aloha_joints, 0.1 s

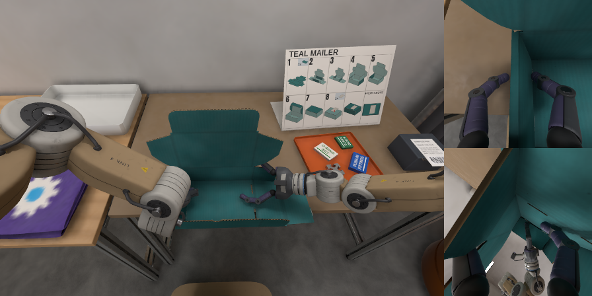R joints 64 36 -122 80 22 17 -58, 438 -83 39, 32 87 -38, -85 8 -53, 81, tips 0 -49 146, 0 49 147. L joints 81 0 -125 101 -74 -56 -67, 416 125 26, 66 5 -75, 4 -100 -2, 38, tips 0 31 146, 0 -23 146. Torso joints 534. Base. Head -1 49. Camera 96 -4 599, 65 -1 -76, -2 -100 0
[1.409, -0.008, -2.186, 1.771, -1.289, -0.977, -1.173, 0.30, 0.000, 0.031, 0.146, 0.000, -0.023, 0.146, 1.109, 0.622, -2.131, 1.396, 0.385, 0.297, -1.020, 0.65, 0.000, -0.049, 0.146, 0.000, 0.049, 0.147, 0.534, 0.000, 0.000, 0.000, -0.022, 0.861]

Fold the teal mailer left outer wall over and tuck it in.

[1.444, 0.002, -2.134, 1.738, -1.260, -0.788, -1.297, 0.28, 0.000, 0.030, 0.146, 0.000, -0.021, 0.147, 1.101, 0.618, -2.144, 1.398, 0.386, 0.268, -1.053, 0.81, 0.000, -0.050, 0.146, 0.000, 0.068, 0.144, 0.533, 0.000, 0.000, 0.000, -0.022, 0.861]
